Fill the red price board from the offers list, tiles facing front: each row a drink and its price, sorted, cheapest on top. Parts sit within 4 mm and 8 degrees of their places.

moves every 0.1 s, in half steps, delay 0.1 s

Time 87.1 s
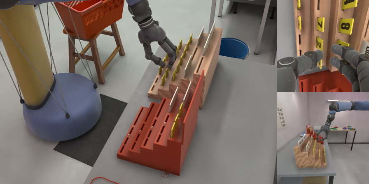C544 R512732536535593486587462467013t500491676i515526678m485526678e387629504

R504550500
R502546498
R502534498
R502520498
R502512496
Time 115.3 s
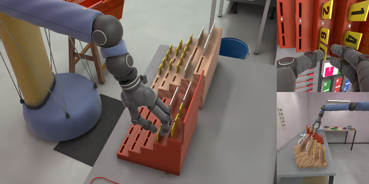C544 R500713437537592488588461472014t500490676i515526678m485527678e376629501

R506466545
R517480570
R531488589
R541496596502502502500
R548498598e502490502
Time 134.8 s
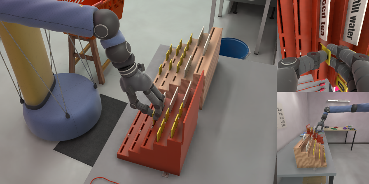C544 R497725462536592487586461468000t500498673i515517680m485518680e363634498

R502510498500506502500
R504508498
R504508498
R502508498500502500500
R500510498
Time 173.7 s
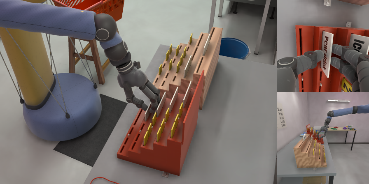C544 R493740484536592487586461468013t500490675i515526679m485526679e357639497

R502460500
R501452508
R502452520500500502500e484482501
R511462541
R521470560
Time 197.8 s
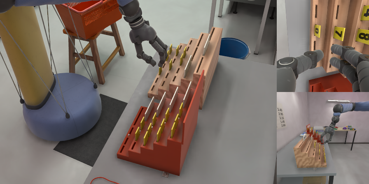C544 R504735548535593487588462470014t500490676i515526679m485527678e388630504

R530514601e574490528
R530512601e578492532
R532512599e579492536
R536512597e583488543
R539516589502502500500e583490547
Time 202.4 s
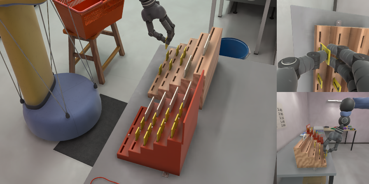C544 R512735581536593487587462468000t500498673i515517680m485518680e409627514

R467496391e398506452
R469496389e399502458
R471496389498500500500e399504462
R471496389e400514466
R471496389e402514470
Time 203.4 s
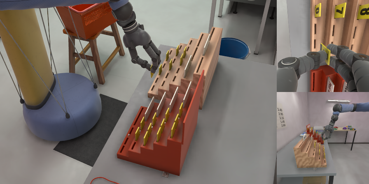C544 R495731527535593487587462468000t500498673i515517680m485518680e368633499

R471496389e423516490
R471498389498502500500e426512494
R471498387
R471496389
R471494389
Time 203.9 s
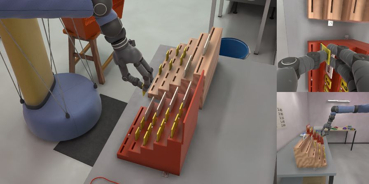C544 R487728496536592487587462468000t500498673i515517680m485518680e350637497

R471496389
R471496389
R471498389498500498500
R471496389
R473496391
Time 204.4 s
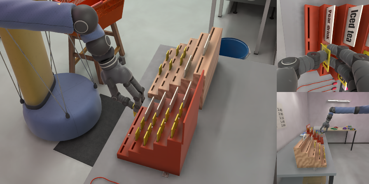C544 R478726467536592487586461468000t500498673i515517680m485518680e342640497

R482504404e490498503
R492514419e500496500
R504524444e506498500
R511538465e506502500
R517540483
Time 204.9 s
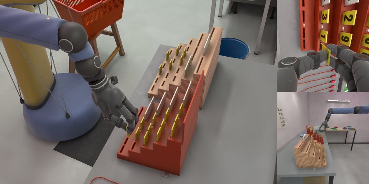C544 R475729446536592487586461468000t500498673i515517680m485518680e346639497

R517538491
R512528495
R508518497500500500500
hold
hold
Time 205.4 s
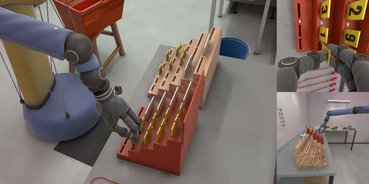C544 R478735444537592487586461468000t500498673i515517680m485518680e350639497

hold
hold
hold
R504504500
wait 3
R502504498500500502500
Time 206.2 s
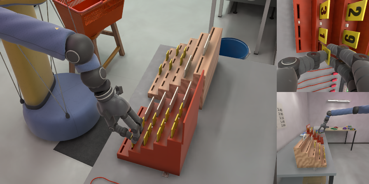C544 R478735445537592486586461468000t500498673i515517680m485518680e350639497

R502506498502500504500
R502506498504500504500
R502508498504502504500
R502508498502502504500
hold
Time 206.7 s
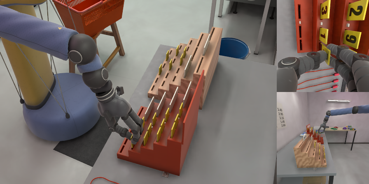C544 R478736444534593488587464466000t500498673i515517680m485518680e353638497

R500508498
R500512498
R502514498
R502514498
R502516498
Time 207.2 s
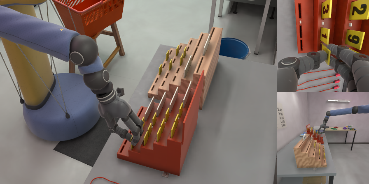C544 R478737444533594488587465466000t500498673i515517680m485518680e354639497

R502516498
R502516498
R502514500
R502514500
hold
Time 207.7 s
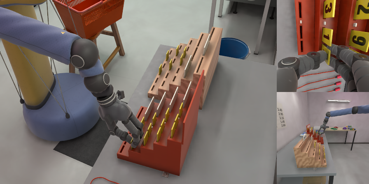C544 R478741444533594488587465466000t500498673i515517680m485518680e354639497

hold
hold
R502506498t500497501i500505500m500504500
Rt500493504i500505499m500506500
Rt500489505i500505499m500505499
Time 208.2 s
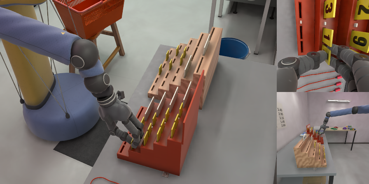C544 R478741444533594488587465466003t500495674i515521680m485521680e354639497

Ri500506499m500506499
Rt500498500m500504499
Rt500502499
hold
Rt500501499
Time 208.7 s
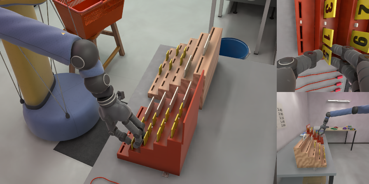C544 R478741444533594488587465466014t500490676i515526679m485526679e354639497

Rm500500499
hold
hold
Rm500501500
hold
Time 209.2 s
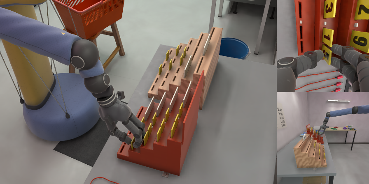C544 R478741444533594488587465466013t500490676i515526679m485526678e354639497

R502502498
R502496498
R502482498
R502466500
R504452506
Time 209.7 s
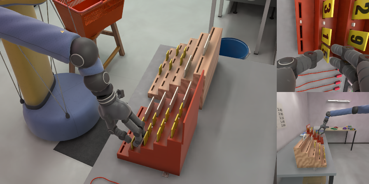C544 R478737444533594488587465466014t500490676i515526679m485526678e353639497

R503448514
R509454533
R524464554e482486501
R540472573
R557476585
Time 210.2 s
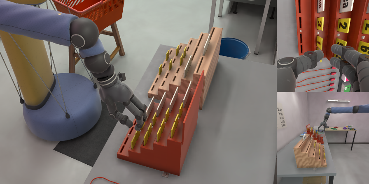C544 R482725455534593487587464467014t500490676i515526679m485526678e352636497

R565478587
R569480590500498500500
R571478590
R569478590e540476507
R569478588
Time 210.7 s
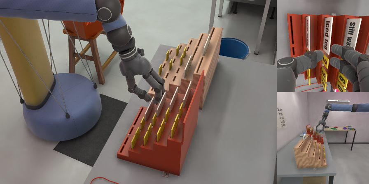C544 R498719477534593487587464467014t500490676i515526679m485526678e362633498

R569476588
R569478588
R571478588500500498500e551476514
R569480588e553474516
R569478588e555476518
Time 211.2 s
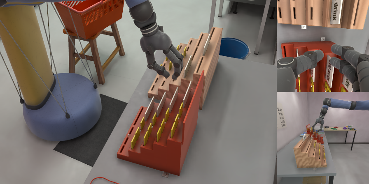C544 R517711503534593487587463467014t500490676i515526679m485526678e382625503

R569480588e562476523
R569478588e560474525
R571478588e564472529
R571478588
R574480584
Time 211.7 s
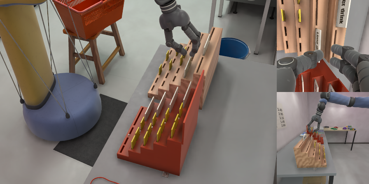C544 R535704527534593487587463467014t500490676i515526679m485526678e402619512

R574484578500498498500
R571494566e561482537
R560510547
R542526527
R521540510
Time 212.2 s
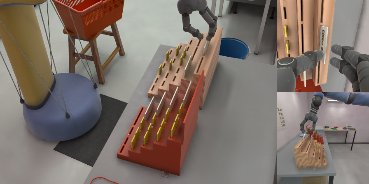C544 R551703543535593487587463468014t500490676i515526679m485526678e419617521

R508546499
R504544496
R502536498
R502522498
hold
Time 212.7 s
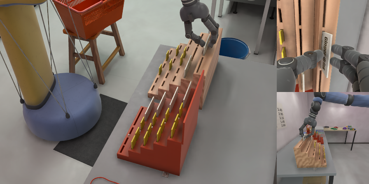C544 R552712543535593487587463468014t500490676i515526679m485526678e420621521

hold
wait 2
R500508496
R500508494
hold
hold
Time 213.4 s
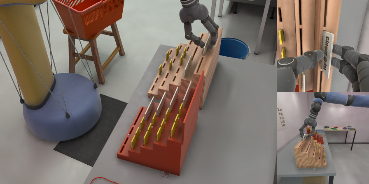C544 R551712542535593487587462468014t500490676i515526679m485526678e420621521

Rt500502499i500498499m500498500
Rt500510494i500494501m500495501
Rm500495501
Rt500507496i500494501m500495501
Ri500492499m500493500
Rt500503499i500491498m500493499
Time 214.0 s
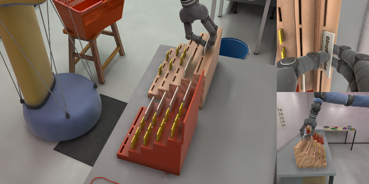C544 R551712543535593487587462468000t500499671i515520680m485521679e420621521

Rt500503500i500491498m500492499
Rt500504500m500492499
Rm500492499
Rt500505499m500490497
Rt500506498m500488496
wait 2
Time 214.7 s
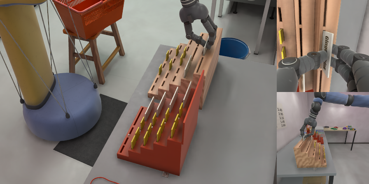C544 R551712543535593487587462468000t500499672i515519680m485518680e420621521

R502504498
R502496498
R502476498e492476499
R498458498
R490450497
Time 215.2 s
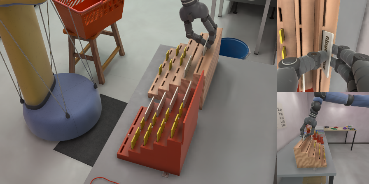C544 R551708543535593487587462468000t500499673i515519680m485518680e419618521

R476456494
R455474482
R436500471
R423524454502502500500e412512451
R422538446e406518450
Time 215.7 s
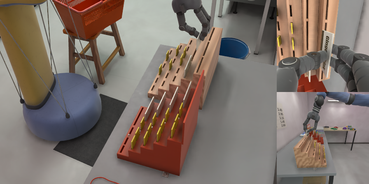C544 R540701539536593487587462468000t500498673i515519680m485518680e406618514

R423544440502500500500e403526452
R425546438502500500500e403530456
R425546438504500500500e401530460
R425546440e401530464
R425546438502500500500e400530468
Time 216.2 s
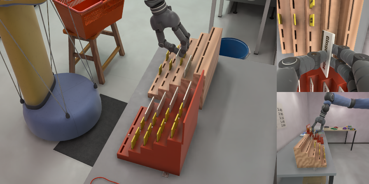C544 R519711524536593489586462467000t500498673i515519680m485518680e384625504

R425546438502500500500
R425546438
R425546438502500498500
R425546438
R425546438502500500500
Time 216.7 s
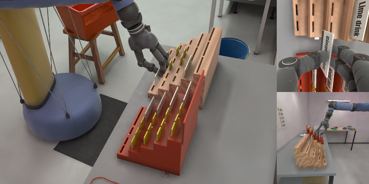C544 R499722508537592490586462466000t500498673i515519680m485518680e360634498

R427546438502500500500
R429548438
R440548445502500500500
R460546453502500500500
R485546467
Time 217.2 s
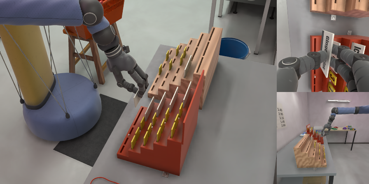C544 R481733493538592492586462466000t500498673i515519680m485518680e343641497

R500548478
R513544487
R515542491
R512528495
R506518496
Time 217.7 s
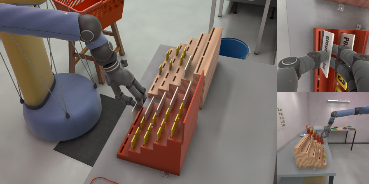C544 R482744489537592492586462466000t500498673i515519680m485518680e345642497

R504508498500500498500
hold
hold
hold
hold
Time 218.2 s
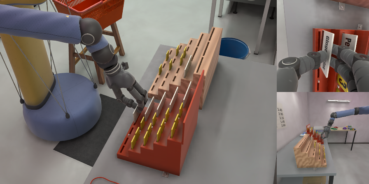C544 R482745489538592492586461466000t500498673i515519680m485518680e345642497

hold
R502502500
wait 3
R502506496
R502508496500496502500
R500510496500494504500e492494501
R500512496500494504500e494494502
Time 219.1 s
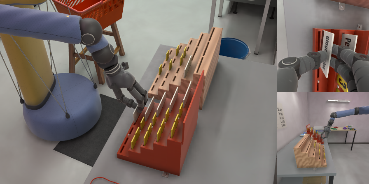C544 R482745488538592492587462467000t500498673i515519680m485518680e346642497

R500510496e490498501
R500510498e486502501
R500508498
R502508498
R502512498
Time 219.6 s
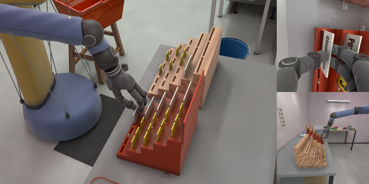C544 R482746488537593493588463469000t500498673i515519680m485518680e347641497

R502512498
R502512496
R499508492
R499508492
R500510494496500502500
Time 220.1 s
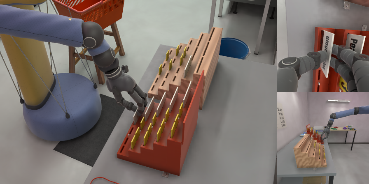C544 R481748487536593493588463469000t500498673i515519680m485518680e347642497

R504512500
R504514502494500504500
R502514502
R502514502494500502500
R502514500496500502500
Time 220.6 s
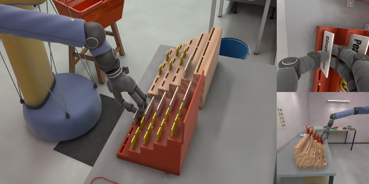C544 R482750487535593489588464470000t500498673i515519680m485518680e349642497

hold
hold
hold
Rt500487504i500507500m500507500
Rt500486505m500506499
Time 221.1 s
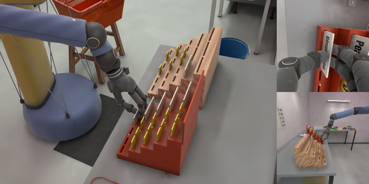C544 R482751488534593488588463471000t500498673i515519680m485518680e350642497

Rt500485506
Rt500495501i500503499m500506499
Rt500503499m500504500
Rt500506498i500501499m500502500
Ri500501499m500501499
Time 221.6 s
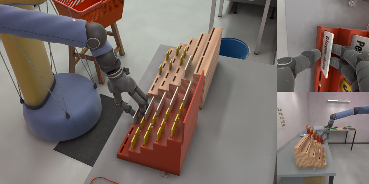C544 R482751488534593488589464471017t500486677i515526679m485526679e350642497

hold
Rt500501499
hold
hold
hold
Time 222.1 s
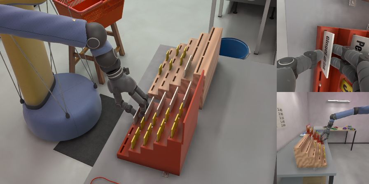C544 R482751488534593488589464471014t500490675i515526679m485526678e350642497

hold
R502498498
R502490498
R502476498
R500462500
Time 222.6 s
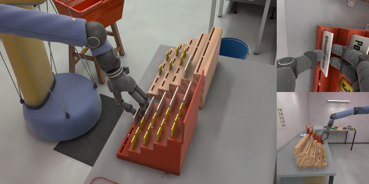C544 R482749488534593488589464471014t500490675i515526679m485526678e349641497

R499452510
R500452522
R508464545
R519478566
R534488583e528484502
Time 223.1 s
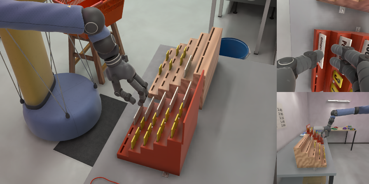C544 R482738493535593488588463471014t500490675i515527679m485526678e347640497

R545492592500502500500e542478503
R552492596
R550496596
R551494594502500500500
R551494594
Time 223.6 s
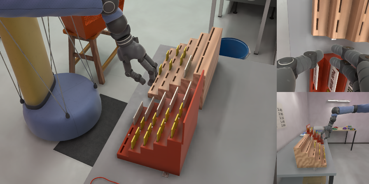C544 R493734519535593487588463470014t500490675i515527679m485526678e366635499

R553494594502502500500e567480513
R555494595e575476518
R553494594e576472522
R551496594
R551492594
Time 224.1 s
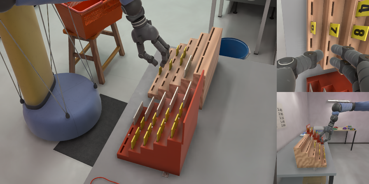C544 R507732545534593487588463469014t500490675i515527679m485526678e389629505

R553494592502502498500
R557496589e581482537
R560500581e581478541
R555508565
R543524544
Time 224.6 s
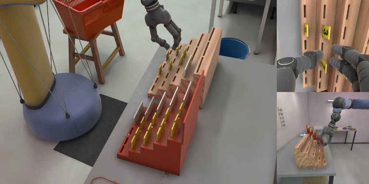C544 R521730568535593487587463468014t500490675i515527679m485526678e411626515

R528538520
R513546507
R506546500
R502540498e498508498
R500530498
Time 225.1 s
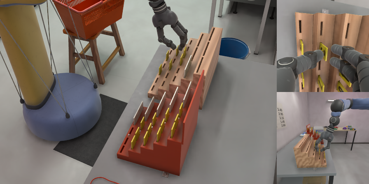C544 R526738573535593487587463468014t500490675i515527679m485526678e416630517

R502516498
hold
R502506496
hold
hold
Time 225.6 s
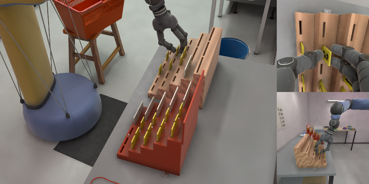C544 R526742573535593487587463468014t500490675i515527679m485526678e417631518

Rt500504498i500494500m500494500
Rt500510494i500494501m500495501
Ri500494501m500495501
Rt500506497i500493500m500494501
Rt500503499i500492499m500493500
